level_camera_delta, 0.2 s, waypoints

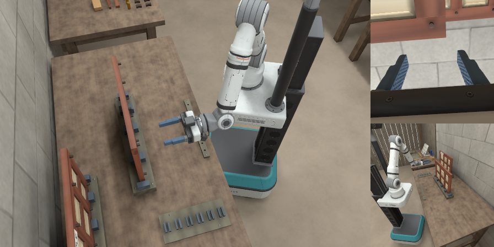R -79 991 640, -96 5 -27, 27 0 -96, 70. Base. Camera 1334, 0 82 57, 100 0 0

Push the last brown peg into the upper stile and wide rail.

done
